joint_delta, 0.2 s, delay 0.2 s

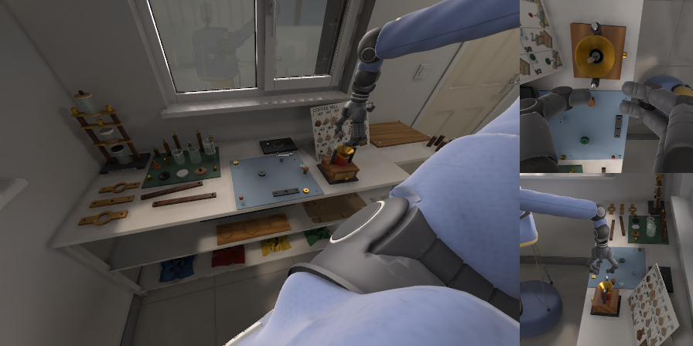R joints 20 127 -37 112 -66 27 -50, 389 -790 219, -2 2 -100, -86 51 2, 39, tips 0 -32 159, 15 30 160, -15 30 160. Torso joints 584. Base. Camera 116 -63 628, 57 -48 -66, -65 -76 0

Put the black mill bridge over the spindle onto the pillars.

R489464556593501447616501t500500501i500501500m500500500 B500500500
